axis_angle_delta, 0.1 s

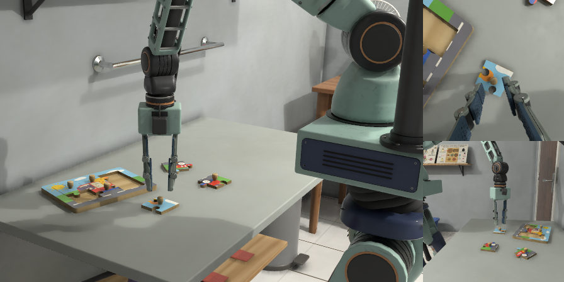R 480 44 817, 0 -1 -100, -82 -58 0, 36. Base. Camera -263 1051 1303, 49 -82 -30, -85 -52 3

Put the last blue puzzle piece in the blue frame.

position: 0.0 0.0 -1.0
